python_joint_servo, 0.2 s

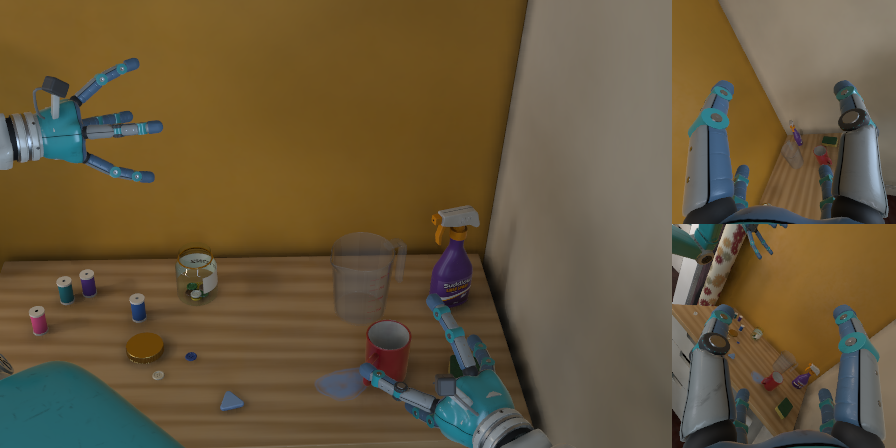R joints 39 47 -1 134 91 -55 101, 377 -119 470, 33 94 -7, 93 -34 -14, 126, tips 0 -73 123, 72 0 123, 0 72 123, -72 0 123. L joints 31 75 40 135 83 -75 146, 363 343 591, 92 -38 -7, -33 -86 38, 126, tips 0 73 123, 73 0 123, 0 -73 123, -73 0 123. Torso joints 537. Camera -239 -492 1178, 62 51 -60, 66 -75 3
right.servo_j([0.685, 0.821, -0.012, 2.347, 1.587, -0.953, 1.761])
right.gripper.move(0.126)
right.move_thumb(0.000, -0.073, 0.123)
right.move_index(0.072, 0.000, 0.123)
right.move_middle(0.000, 0.072, 0.123)
right.move_ring(-0.072, 0.000, 0.123)
left.servo_j([0.534, 1.301, 0.702, 2.350, 1.451, -1.316, 2.541])
left.gripper.move(0.126)
left.move_thumb(0.000, 0.073, 0.123)
left.move_index(0.073, 0.000, 0.123)
left.move_middle(0.000, -0.073, 0.123)
left.move_ring(-0.073, 0.000, 0.123)
torso.move(0.537)

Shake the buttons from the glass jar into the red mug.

left.servo_j([0.540, 1.302, 0.693, 2.345, 1.456, -1.310, 2.537])
